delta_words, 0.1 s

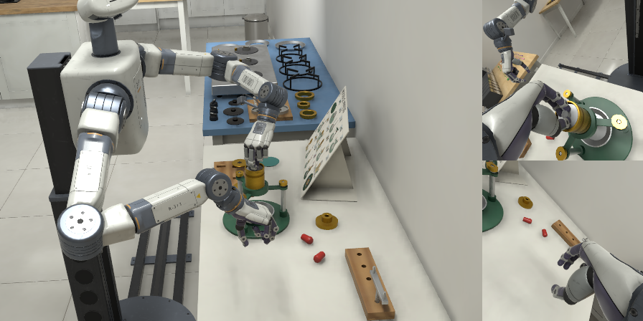R 2 874 1215, 0 100 -1, 96 0 28, 38, tips 15 20 124, 23 73 126, 6 73 125, -10 40 66, -22 40 59. L 7 838 1565, -1 100 0, 47 0 88, 6, tips 14 -34 124, 24 -56 126, 5 -55 125, -10 -43 56, -22 -42 51. Base. Camera 1047, -2 47 88, 100 4 0

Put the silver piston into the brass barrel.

R open 1t500500500i500500500m500500500r500500500l500500499 L up 1 cw 1 close 6t500501500i500499500m500499500r500500500l500500500 B500500500
